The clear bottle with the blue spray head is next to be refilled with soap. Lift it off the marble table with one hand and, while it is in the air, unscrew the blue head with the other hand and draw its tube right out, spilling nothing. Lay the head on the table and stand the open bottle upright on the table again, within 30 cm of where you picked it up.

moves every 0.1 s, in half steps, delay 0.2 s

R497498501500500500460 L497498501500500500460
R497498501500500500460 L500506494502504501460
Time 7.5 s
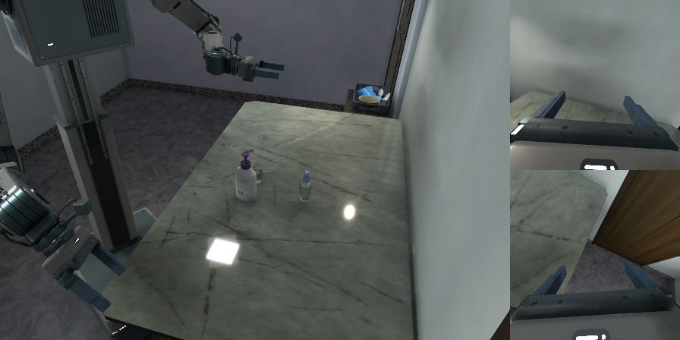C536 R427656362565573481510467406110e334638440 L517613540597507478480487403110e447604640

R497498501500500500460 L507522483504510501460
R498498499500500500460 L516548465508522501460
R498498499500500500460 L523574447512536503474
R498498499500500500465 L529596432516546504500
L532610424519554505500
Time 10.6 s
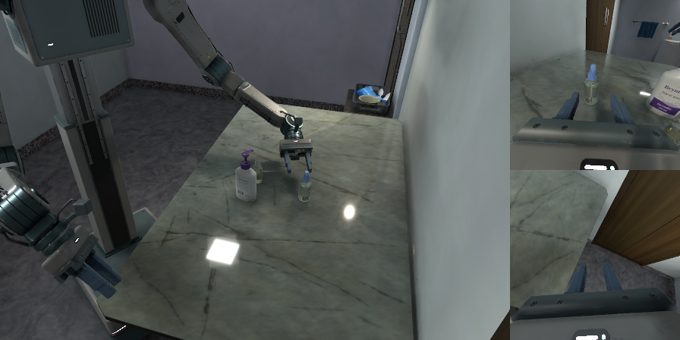C536 R427656362565573481510467406031e334638440 L534686502507526404400500493058e458632594

L512532427
L506530425
L502522436
L501512455
L499504476
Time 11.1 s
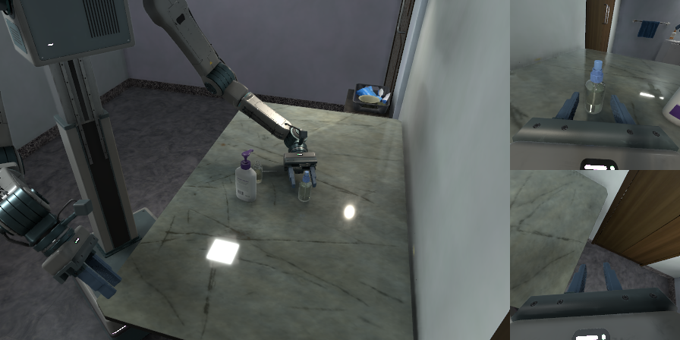C536 R427656362565573481510467406031e334638440 L536693488505525403400499494058e462634576

hold
L498498499
hold
hold
L497496501500500500460
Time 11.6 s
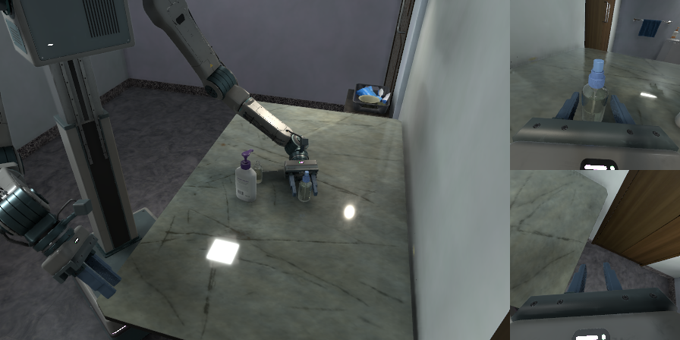C536 R427656362565573481510467406031e334638440 L537695482505525403400499494058e463634570

L497496501500500500460
L497496501501500498460
L498496499501500498460
L498496499500500500490
L498496499500500500490
L498494499500500500490
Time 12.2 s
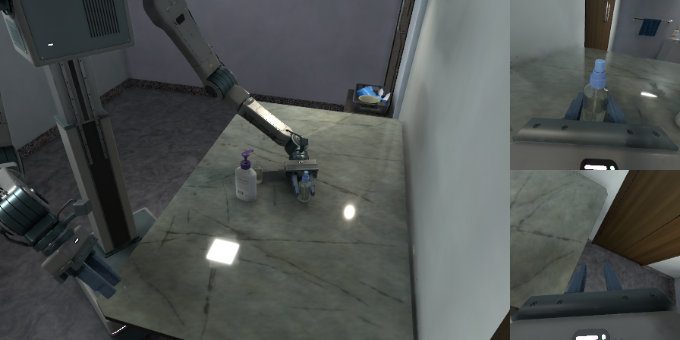C536 R427656362565573481510467406031e334638440 L537695482506526404400500494040e463634570

L496482494500506500500
L492468482500512500500
L484450453500516500500
R499496502 L476442424501518498500
R510494506502502501500 L469438399501518498500
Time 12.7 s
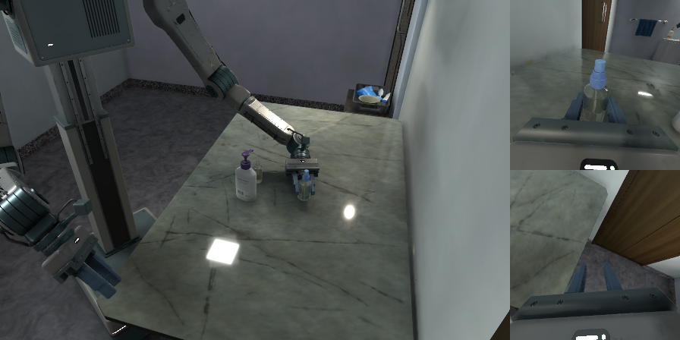C536 R427656362565573481510467406031e334638440 L536692480501526403400500499040e464634570

R525490512506504502500 L467440388499518497500
R548482525511508504500 L465444383500514496500
R568478535516510508500 L464448380500512496500
R587470545520512510500 L462450379500510494500
R596468551521514513500 L462452379500510494500
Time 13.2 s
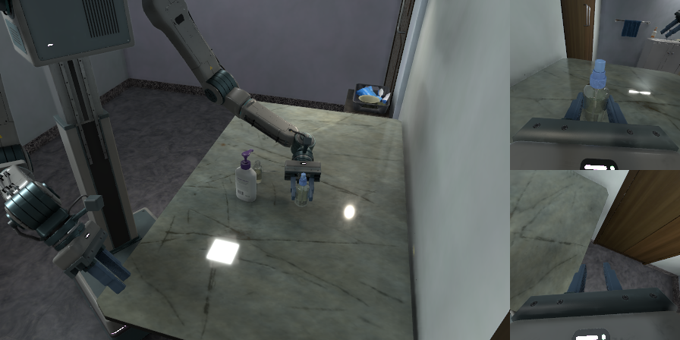C536 R433655365563575482508471405031e339638441 L529679457489526404401502511040e464634558

R602466553523516513500 L460454379501510492500
R602466553522518515500 L457456380500508489500
R602464553520518514500 L453458378501508487500
R602464553520518514500 L451460379501506487500
R602464553520518514500 L451460379502506484500
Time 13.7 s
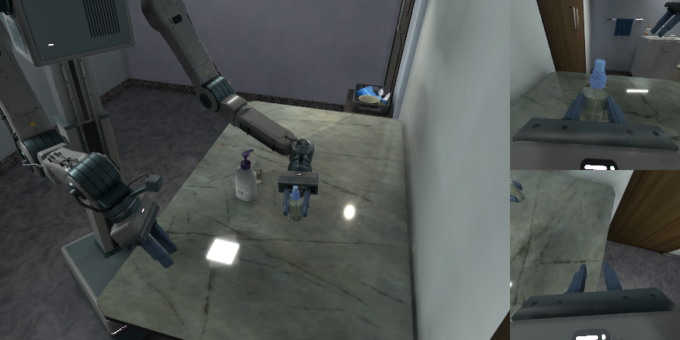C536 R456648376553584489498488401031e365631445 L521670429484527405402508519040e462632539

R602464553520518514500 L448462382501506481500
R602464553518518514500 L445464388501506477500
R599466554518518516500 L445470401501504477500
R593466552516518515500 L453474423501504477500
R583468546514516514500 L462482449501502481500
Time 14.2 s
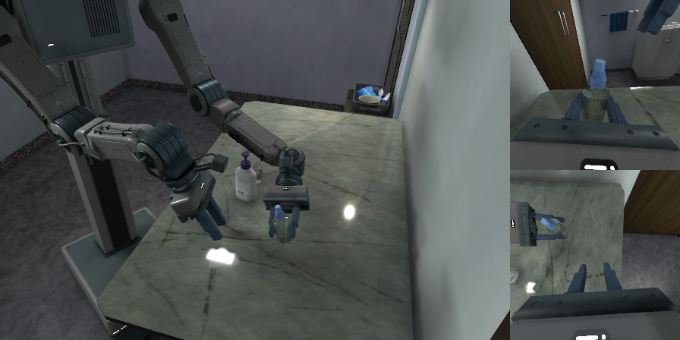C536 R480641388542591495484502401031e388616448 L510662402483531406405521524040e458626520

R565474537511512511500 L478488474
R545480527508508507500
R522488515
hold
hold
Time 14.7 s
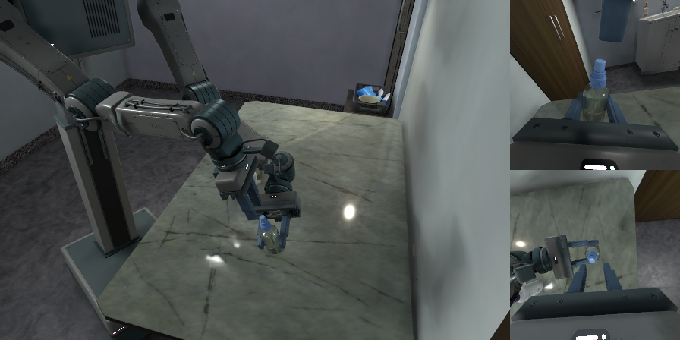C536 R495636396533594500474509404031e402597446 L504660393486533407408531525040e453624512

hold
hold
L497496501
hold
R496496500 L496494500
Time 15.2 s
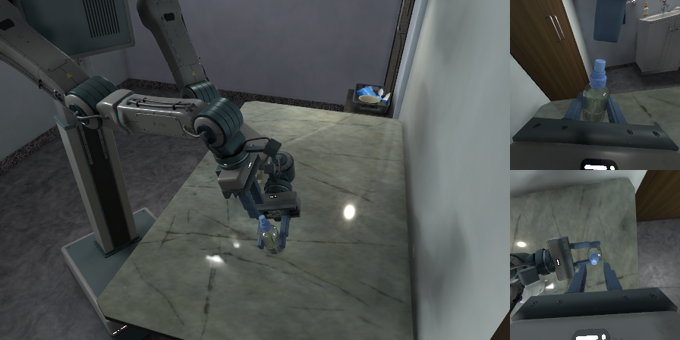C536 R496636397533595501474510404031e403596446 L504660393486533407408531525040e453624512

hold
hold
hold
hold
R499504502
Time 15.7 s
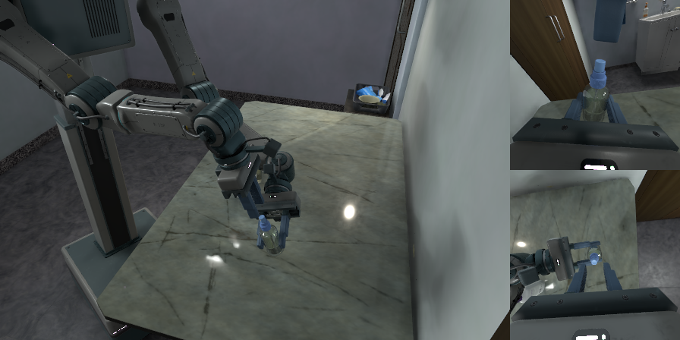C536 R496636397533595501474510404031e403596446 L504660393486533407408531525040e453624512

R503514503
R507528503
R512538503
R514544501
R514544501
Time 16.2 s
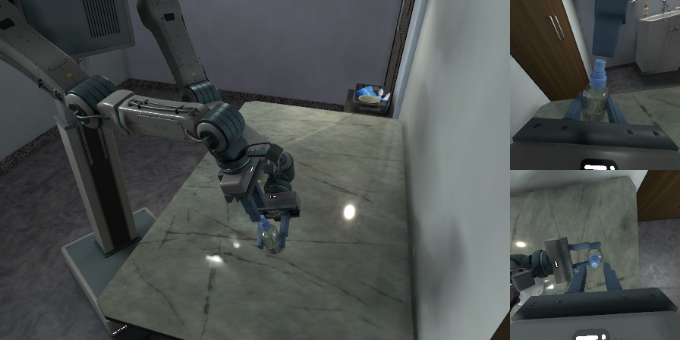C536 R498639397532595501474510404031e403596445 L504660393486533407408531525040e453624512

R510534502501502498500
R506526502
hold
R499502502500500500500
hold
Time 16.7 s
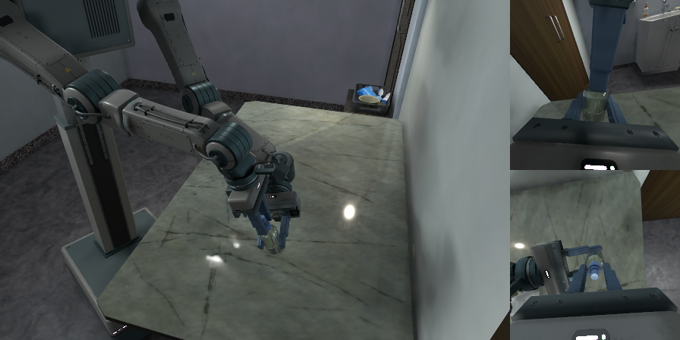C536 R501648397533594501473510404031e404591443 L504660393486533407408531525040e453624512

R495496502
hold
hold
R495496502500500500469
hold
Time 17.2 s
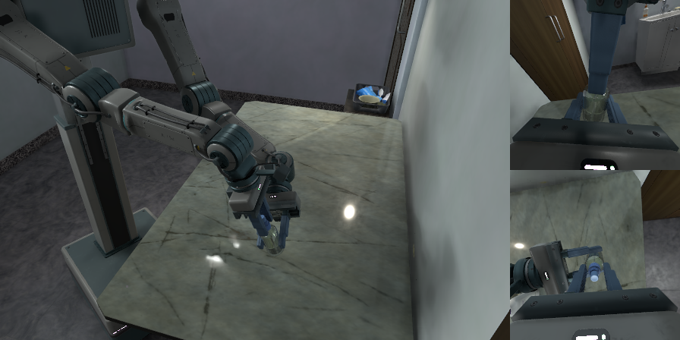C536 R501649397533594501473510404031e405590442 L504660393485533407408531525040e453624512

hold
hold
R495496502498496499500
R495496502492476499500
R495496502483450500500 L497496503
R495496502472418500500
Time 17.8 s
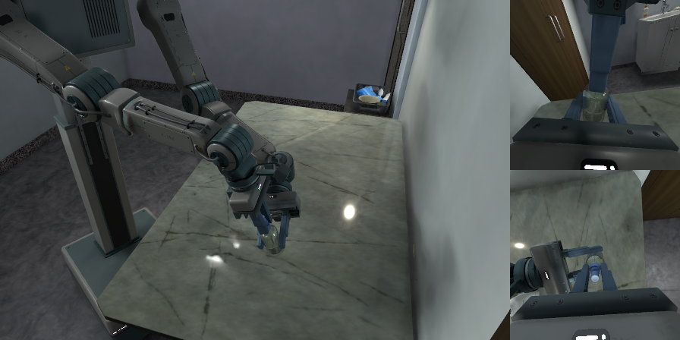C536 R501649397533595501473510404021e405590442 L504660392486533407408531525040e453624512

R496496500464394499500
R496496500458382498500
R496494500458378498500
R495494502458376498500
R495494502458376498500
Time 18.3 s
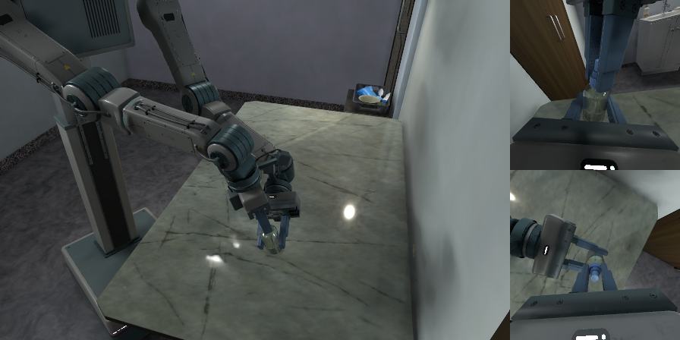C536 R501649397533595501534489407021e405589442 L504660392486533407408530525040e453624512

R495496502456376498500
R496496500456376498500
R496496500456376498500
R496496500458378498500
R496496500458378498500
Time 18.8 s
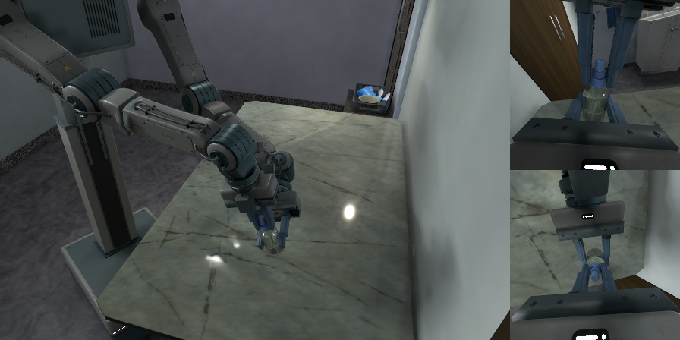C536 R501648397533595501591469472021e405590442 L504660393486533407408531525040e453624512

R496496500458378498500
R496494500456376498500
R496494500456376498500
R496494500456376498500
R496496500458378498500
